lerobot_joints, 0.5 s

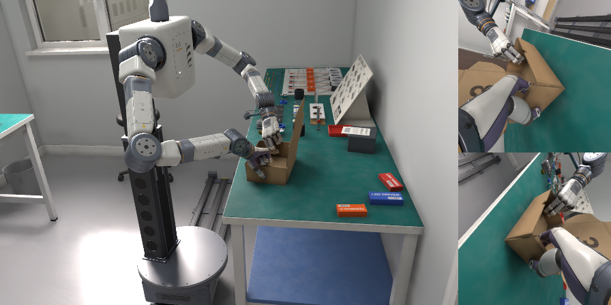R joints 23 45 -56 108 53 -39 -53, 458 -113 36, 45 1 -89, 1 100 1, 10, tips 13 36 122, 23 63 124, 6 59 123, -10 43 53, -22 42 50. L joints 39 49 -77 107 51 -30 -40, 459 103 35, 45 -1 -89, 1 100 -1, 12, tips 13 -34 123, 23 -61 124, 6 -61 123, -10 -43 53, -22 -42 50. Torso joints 790. Base. Camera 769 -1354 764, -30 84 -44, 95 31 -6
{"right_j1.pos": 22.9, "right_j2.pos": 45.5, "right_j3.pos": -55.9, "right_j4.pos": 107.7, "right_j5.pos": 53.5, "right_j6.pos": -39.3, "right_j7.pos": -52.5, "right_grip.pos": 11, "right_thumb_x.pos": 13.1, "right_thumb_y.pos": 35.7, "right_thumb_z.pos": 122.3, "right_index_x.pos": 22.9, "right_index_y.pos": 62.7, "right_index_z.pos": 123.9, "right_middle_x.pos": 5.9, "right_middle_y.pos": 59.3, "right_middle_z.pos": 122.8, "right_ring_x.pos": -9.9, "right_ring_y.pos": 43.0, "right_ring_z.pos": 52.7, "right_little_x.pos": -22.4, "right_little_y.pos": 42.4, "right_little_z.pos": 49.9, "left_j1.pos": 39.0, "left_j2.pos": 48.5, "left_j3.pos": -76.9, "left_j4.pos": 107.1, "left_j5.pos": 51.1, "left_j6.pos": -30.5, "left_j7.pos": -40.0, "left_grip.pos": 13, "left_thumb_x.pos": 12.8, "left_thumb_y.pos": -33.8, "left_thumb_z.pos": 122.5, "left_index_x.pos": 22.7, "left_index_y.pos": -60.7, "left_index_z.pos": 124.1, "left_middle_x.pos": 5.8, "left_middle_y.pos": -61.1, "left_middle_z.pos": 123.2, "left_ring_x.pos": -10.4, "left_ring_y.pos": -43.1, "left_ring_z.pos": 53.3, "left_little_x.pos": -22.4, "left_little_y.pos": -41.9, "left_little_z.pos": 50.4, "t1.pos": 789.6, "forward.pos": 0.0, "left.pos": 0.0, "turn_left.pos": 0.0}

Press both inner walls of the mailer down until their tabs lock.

{"right_j1.pos": 23.1, "right_j2.pos": 44.5, "right_j3.pos": -57.1, "right_j4.pos": 104.6, "right_j5.pos": 55.1, "right_j6.pos": -38.9, "right_j7.pos": -54.3, "right_grip.pos": 10, "right_thumb_x.pos": 15.6, "right_thumb_y.pos": 37.3, "right_thumb_z.pos": 122.3, "right_index_x.pos": 23.4, "right_index_y.pos": 64.0, "right_index_z.pos": 124.9, "right_middle_x.pos": 6.0, "right_middle_y.pos": 59.8, "right_middle_z.pos": 124.2, "right_ring_x.pos": -10.1, "right_ring_y.pos": 42.5, "right_ring_z.pos": 55.9, "right_little_x.pos": -22.1, "right_little_y.pos": 41.4, "right_little_z.pos": 51.4, "left_j1.pos": 39.2, "left_j2.pos": 47.5, "left_j3.pos": -78.3, "left_j4.pos": 104.2, "left_j5.pos": 53.3, "left_j6.pos": -29.7, "left_j7.pos": -41.9, "left_grip.pos": 8, "left_thumb_x.pos": 15.8, "left_thumb_y.pos": -36.7, "left_thumb_z.pos": 122.3, "left_index_x.pos": 22.6, "left_index_y.pos": -59.5, "left_index_z.pos": 124.2, "left_middle_x.pos": 5.8, "left_middle_y.pos": -59.7, "left_middle_z.pos": 123.4, "left_ring_x.pos": -10.4, "left_ring_y.pos": -43.0, "left_ring_z.pos": 56.5, "left_little_x.pos": -21.8, "left_little_y.pos": -41.9, "left_little_z.pos": 50.7, "t1.pos": 787.8, "forward.pos": 0.0, "left.pos": -0.1, "turn_left.pos": 0.0}
